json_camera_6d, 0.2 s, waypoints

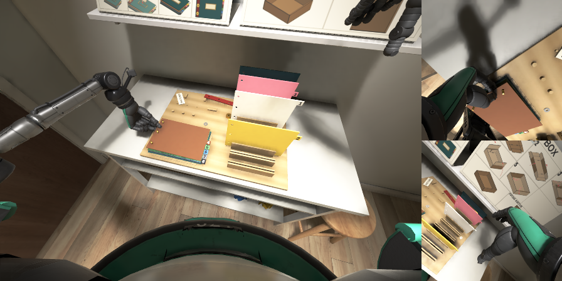R 278 -190 262, 0 56 83, 2 -83 56, 96, tips 15 -12 123, 21 106 124, 4 106 125, -13 107 122, -28 104 102. L -213 -57 612, 80 48 35, 56 -38 -74, 0, tips 14 -40 123, 22 -55 126, 8 -55 127, -10 -43 56, -22 -42 51. Base. Head 1 52. Camera 526, 0 -55 -83
{"right": {"position": [0.278, -0.190, 0.262], "rotation": [-1.000, -0.019, 0.015, 0.024, -0.831, 0.556], "gripper": 0.096, "thumb": [0.015, -0.012, 0.123], "index": [0.021, 0.106, 0.124], "middle": [0.004, 0.106, 0.125], "ring": [-0.013, 0.107, 0.122], "little": [-0.028, 0.104, 0.102]}, "left": {"position": [-0.213, -0.057, 0.612], "rotation": [0.223, -0.788, 0.574, 0.557, -0.380, -0.738], "gripper": 0.000, "thumb": [0.014, -0.040, 0.123], "index": [0.022, -0.055, 0.126], "middle": [0.008, -0.055, 0.127], "ring": [-0.010, -0.043, 0.056], "little": [-0.022, -0.042, 0.051]}, "base": [0.000, 0.000, 0.000], "head": [0.024, 0.915]}

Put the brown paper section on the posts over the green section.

{"right": {"position": [0.278, -0.190, 0.262], "rotation": [-1.000, -0.019, 0.015, 0.024, -0.831, 0.556], "gripper": 0.096, "thumb": [0.015, -0.012, 0.123], "index": [0.021, 0.106, 0.124], "middle": [0.004, 0.106, 0.125], "ring": [-0.013, 0.107, 0.122], "little": [-0.028, 0.104, 0.102]}, "left": {"position": [-0.221, -0.060, 0.611], "rotation": [0.222, -0.788, 0.575, 0.558, -0.381, -0.738], "gripper": 0.001, "thumb": [0.014, -0.040, 0.123], "index": [0.023, -0.055, 0.126], "middle": [0.007, -0.056, 0.126], "ring": [-0.010, -0.043, 0.056], "little": [-0.021, -0.042, 0.051]}, "base": [0.000, 0.000, 0.000], "head": [0.025, 0.914]}
